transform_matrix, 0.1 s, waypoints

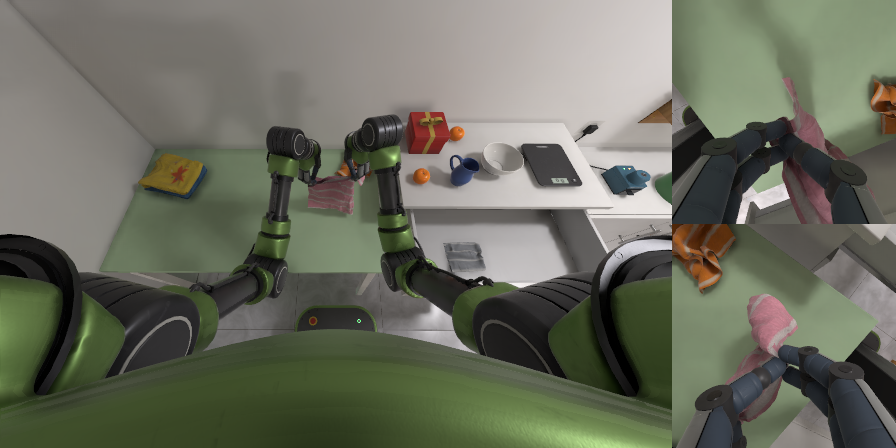R 573 -62 1079, 0 0 -100, -79 -61 0, 0, tips 0 -7 145, 12 3 146, -12 4 147. L 576 85 1046, -1 0 -100, 84 -54 0, 0, tips 0 4 145, 12 -6 147, -12 -1 146. Base. Head 0 64. Camera 96 0 1683, 43 0 -90, 0 -100 0
right matrix: 0.609 -0.793 -0.001 0.573 -0.793 -0.609 0.002 -0.062 -0.002 -0.001 -1.000 1.079; gripper: 0.000; thumb: 0.000 -0.007 0.145; index: 0.012 0.003 0.146; middle: -0.012 0.004 0.147
left matrix: 0.543 0.839 -0.005 0.576 0.839 -0.543 0.001 0.085 -0.002 -0.005 -1.000 1.046; gripper: 0.000; thumb: 0.000 0.004 0.145; index: 0.012 -0.006 0.147; middle: -0.012 -0.001 0.146
base: 0.000 0.000 0.000
head: 0.002 1.121

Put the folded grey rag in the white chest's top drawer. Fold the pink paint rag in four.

right matrix: 0.607 -0.795 0.001 0.578 -0.795 -0.607 0.005 -0.064 -0.003 -0.004 -1.000 1.080; thumb: 0.000 0.012 0.135; index: 0.012 -0.010 0.139; middle: -0.012 -0.012 0.138
left matrix: 0.536 0.844 -0.001 0.578 0.844 -0.536 0.005 0.083 0.003 -0.004 -1.000 1.040; thumb: 0.000 -0.016 0.134; index: 0.012 0.010 0.139; middle: -0.012 0.011 0.139
head: 0.015 1.116
